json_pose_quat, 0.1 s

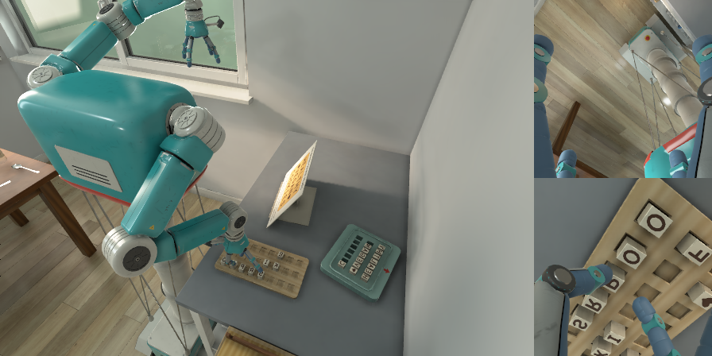R -7 -346 65, -1 0 -100, 98 -19 -1, 28, tips 0 -21 123, 96 0 108, 0 21 123, -96 0 109. L 418 -15 568, 0 0 -100, 0 -100 0, 126, tips 0 73 123, 73 0 123, 0 -73 123, -73 0 123. Base. Camera -476 -656 894, 70 30 -65, 39 -92 0
{"right": {"position": [-0.007, -0.346, 0.065], "rotation": [0.004, -0.773, -0.635, 0.004], "gripper": 0.028, "thumb": [0.000, -0.021, 0.123], "index": [0.096, 0.000, 0.108], "middle": [0.000, 0.021, 0.123], "ring": [-0.096, 0.000, 0.109]}, "left": {"position": [0.418, -0.015, 0.568], "rotation": [0.001, 1.000, 0.000, 0.001], "gripper": 0.126, "thumb": [0.000, 0.073, 0.123], "index": [0.073, 0.000, 0.123], "middle": [0.000, -0.073, 0.123], "ring": [-0.073, 0.000, 0.123]}, "base": [0.000, 0.000, 0.000]}

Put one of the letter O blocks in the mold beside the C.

{"right": {"position": [-0.014, -0.330, 0.052], "rotation": [0.008, -0.721, -0.693, 0.002], "thumb": [0.000, -0.020, 0.123], "index": [0.096, 0.000, 0.109], "middle": [0.000, 0.020, 0.124], "ring": [-0.095, 0.000, 0.109]}, "left": {"position": [0.418, -0.016, 0.568]}}
